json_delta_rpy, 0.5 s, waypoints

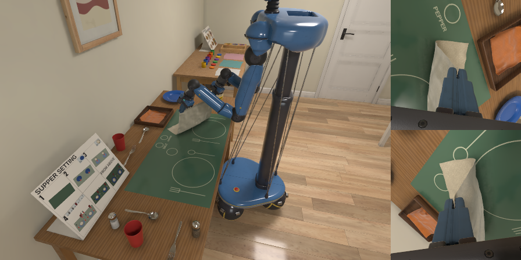R 354 -56 966, 43 -12 -90, -75 51 -43, 2. L 508 185 967, 42 -12 -90, 75 -51 42, 2. Base. Camera 70 1452 1719, 22 -80 -56, -97 -26 -1

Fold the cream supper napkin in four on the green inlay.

{"right": {"position": {"x": -29.9, "y": 19.3, "z": -33.5}, "rotation": {"roll": 0.5, "pitch": 5.5, "yaw": -0.3}, "grip": 0.06}, "left": {"position": {"x": -29.2, "y": 20.4, "z": -33.9}, "rotation": {"roll": 0.7, "pitch": 5.5, "yaw": 0.0}, "grip": 0.00}, "base": {"forward": -0.1, "left": 0.0, "turn_left": 0.0}}
